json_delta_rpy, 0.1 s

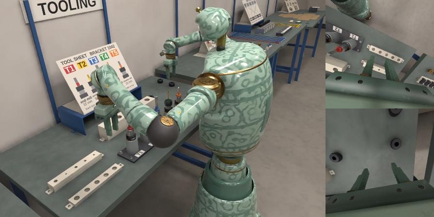R 505 -419 936, 0 1 -100, -15 -99 -1, 64. L 368 456 1065, 0 0 -100, 0 100 0, 30. Base. Camera -165 1118 1602, 38 -79 -48, -91 -42 -4

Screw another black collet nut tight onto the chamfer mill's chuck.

{"right": {"position": {"x": 7.4, "y": -19.2, "z": -10.9}, "rotation": {"roll": 0.0, "pitch": -0.1, "yaw": 5.9}}}
